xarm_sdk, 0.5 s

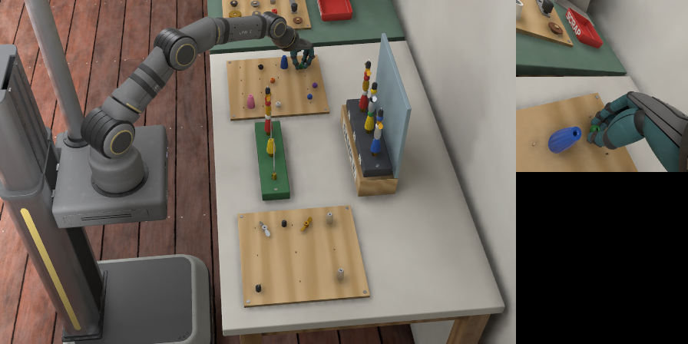R 583 376 14, 0 0 -100, 91 42 0, 9, tips 13 27 106, 21 49 106, 5 49 106. Base. Camera 360 -1191 1286, 3 67 -74, 100 -8 -3
arm.set_servo_cartesian([582.8, 375.6, 14.4, -180.0, 0.2, 114.8])
arm.set_gripper_position(93)
arm.move_thumb(13.1, 27.5, 105.6)
arm.move_index(20.6, 49.0, 106.2)
arm.move_middle(5.3, 48.6, 106.4)
base.move(0.0, 0.0, 0.0)

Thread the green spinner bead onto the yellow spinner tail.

arm.set_servo_cartesian([583.2, 374.5, 23.2, -179.9, 0.2, 114.8])
arm.set_gripper_position(0)
arm.move_thumb(13.2, 32.7, 103.5)
arm.move_index(19.4, 47.8, 104.9)
arm.move_middle(5.3, 46.9, 104.4)
base.move(-0.1, -0.1, 0.0)
